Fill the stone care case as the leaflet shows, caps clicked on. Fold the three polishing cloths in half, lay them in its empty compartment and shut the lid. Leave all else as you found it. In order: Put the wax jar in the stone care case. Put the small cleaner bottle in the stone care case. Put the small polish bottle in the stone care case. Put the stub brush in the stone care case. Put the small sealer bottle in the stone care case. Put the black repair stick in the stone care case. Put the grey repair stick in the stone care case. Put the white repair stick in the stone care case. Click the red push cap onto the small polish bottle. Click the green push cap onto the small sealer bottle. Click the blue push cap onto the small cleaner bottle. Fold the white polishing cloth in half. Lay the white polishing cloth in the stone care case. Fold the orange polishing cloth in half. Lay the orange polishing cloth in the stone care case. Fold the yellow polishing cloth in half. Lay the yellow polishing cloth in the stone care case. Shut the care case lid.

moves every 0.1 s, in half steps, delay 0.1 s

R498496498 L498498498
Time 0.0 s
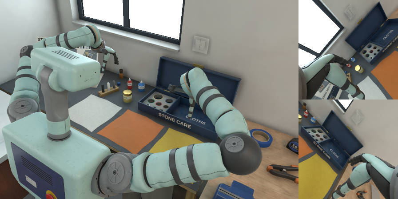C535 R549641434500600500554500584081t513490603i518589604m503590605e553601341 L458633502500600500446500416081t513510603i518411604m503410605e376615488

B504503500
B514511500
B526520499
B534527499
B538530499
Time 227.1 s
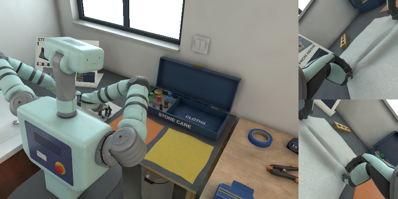C535 R445712505502600502553497585006t514536600i518551603m504557603e494634459 L403712533502600502447503415000t514460599i517449602m504446602e333625492

R499500496t499496503i500502502 L499498496t499503502i500502501
R499502496t499494503i500503501m500499501 Lt499504503i501501501m500499502
Rt499494503i500503501m500499501 Lt499506503i501500501m500499501
Rt499495502i500503501 L500502498t499505503i501499501
Lt500504502m500499501
Rt499493502i500503501m500500501 Lt500506502i500497501m500498501
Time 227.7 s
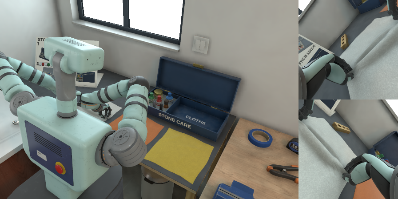C535 R445712505502600503553496585008t513533602i518552604m504556604e494634459 L403712533502600503447504415004t513464602i517449604m504447604e333625492

Rt499490502i500504501 L499500496t499511502i500495501m500497501
R502502498t499488502i500505501m500501501 Lt499514502i500494501m500496501
Rt499488502 Lt499514502m500496501
Rt499488502i500504501 Lt500515502i501494501m500496501
R499502496t500487502i500504501 Lt500515502i501494501m500496501
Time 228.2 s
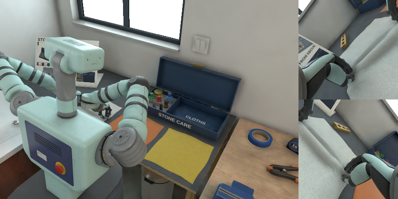C535 R445711505502600503553497585014t513529603i517555605m504556605e494634459 L403712532502600503447504415013t513471603i517446605m504445604e333625492

Rt500486502m500502501 L499500496t500515502i501494501m500496501
Rt500493502i500500501m500499501 Lt500508502i500499501m500500501
Rt500503500i500497499m500499500 Lt501496500i500504499m500502500
Rt501514496i500490497m500495498 L497500496t502483495i499512496m500506498
Rt502522492i500484495m500492497 Lt504472488i499519493m500510496
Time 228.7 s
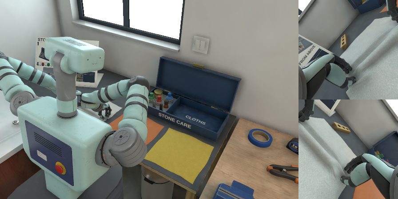C535 R445711505502600503553497585014t513528603i517553604m504556605e494633459 L403712532502600503447503415014t513472603i518447604m504444605e333625492

R502502498t503523490i500486495m500491497 Lt504470486i499518493m500510496
Rt503522488i499486493m500490496 Lt503478488i500515494m500508497
R501500496t503519490i499486494m500491497 Lt503480489i500515494m500505499
Rt502516492i499488495m500493498 L500498498t503484492i499513495m500503500
R501502496t502513494i500489496m501495499 L500500498t502489495i496510496m500503500
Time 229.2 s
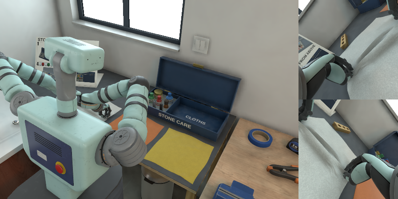C535 R445712505502600503553497585000t514537601i518548603m503549603e494634459 L403712532502600503447503415000t513460600i520452603m503453602e333625492

Rt501509497i499492498m501497500 L500500498t501495499i498506499m500501501
Rt501505499i500495499m500498500 Lt501499500i499504499m500500501
Rt500502500i500497499m500499500 Lt501501501i499503500m500499501
R500504498t501505499i500495499m500498500 Lt502498500i499505499m500501500
Rt502516493i500487495m500494498 Lt503487494i499512495m501504498
Rt504527484i499480490m500490496 Lt505475485i498520490m501509496
Rt504528482i499479489m500489495 Lt506473483i498521489m501510495
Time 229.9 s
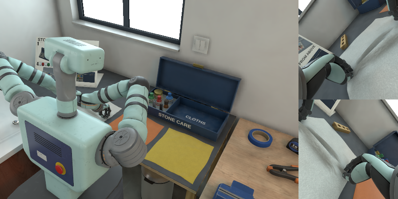C535 R446712505502600503553496585000t514537602i518548604m504548604e494634459 L404712532502600503447504415000t512461601i518453604m504452604e333625492

Rt504528482i498478489 L498502498
Rt504529482
Rm501490495 Lm500510495
R502504498i499477488 Lt505473482i497522488
Rt505529481
Rt505530481m502490495
L500500498
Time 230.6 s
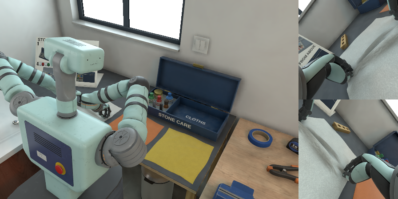C535 R445711505502600503553496585000t513537602i517548604m502546603e494634459 L403712532502600503447504415000t513460601i519453604m505453604e333625492

hold
hold
Rt504529481 Lt505474483i497522489
Rt503521488i499483492m500494497 Lt503482490i498516493m499507497
Rt500504498i500495498m499501500 Lt501499499i498504498m499500500
Rt499491502i500504501m499506502 Lt501512503i500496501m499495502
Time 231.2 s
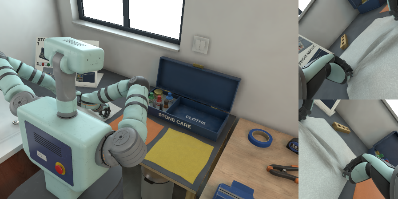C535 R446711505502600503553496585000t514537602i519548604m504546604e494634459 L404712532502600503447504415000t511461601i516452604m504453604e334625492

Rt498488503i499505501m499507502 Lt502514504i502495501m500493502
Rt498487502i499506501m500506501 Lt502515503i502494501
Rt499488502i499506501m500506501 Li502493501m500493501
Rt499487502i500507501m500506501 Lt500511502m500494501
Rt499484503i500509502m500507502 Lt500513502i501493501m500492501
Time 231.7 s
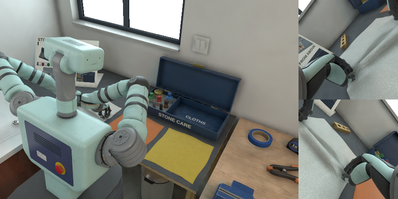C535 R445711505502600503553497585008t513531603i517550604m504552604e494634459 L404712532502600503447504415010t513470603i518448605m504448604e333625492

R500502498t499482503i500511502m500509502 Lt500516502i500491501m499491501
Rt499481502i500511501m500509501 Lt500517502i500491501
Rt499482501i500509500m500507501 L497500496t500516502m499494502
R499502496t499481501i500507500m500506501 Lt500518501i499493500m500493501
Rt500479501i500507500m500507501 Lt500518501i499494500m500493501
